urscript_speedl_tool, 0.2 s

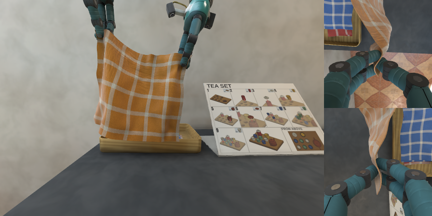R 60 -98 306, -27 96 -1, -2 0 100, 0, tips 0 -8 147, 12 3 148, -12 2 147. L -151 -163 287, 1 100 0, 1 0 -100, 0, tips 0 4 146, 12 -4 148, -12 -6 147. Base. Head 0 6. Camera 1002, 0 10 99, 100 0 0

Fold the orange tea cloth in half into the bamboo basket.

speedl(in_tool([-0.010, -0.004, -0.054, 0.00, -0.29, 0.00]), a=5) # right
rq_move(255) # right
set_thumb([0.000, 0.000, 0.000]) # right
set_index([0.000, 0.000, 0.000]) # right
set_middle([0.000, 0.000, 0.000]) # right
speedl(in_tool([-0.008, -0.014, 0.023, 0.00, 0.00, 0.00]), a=5) # left
rq_move(255) # left
set_thumb([0.000, 0.000, 0.000]) # left
set_index([0.000, 0.000, 0.000]) # left
set_middle([0.000, 0.000, 0.000]) # left
set_base([0.000, 0.000, 0.00])
set_head([0.00, 0.00])
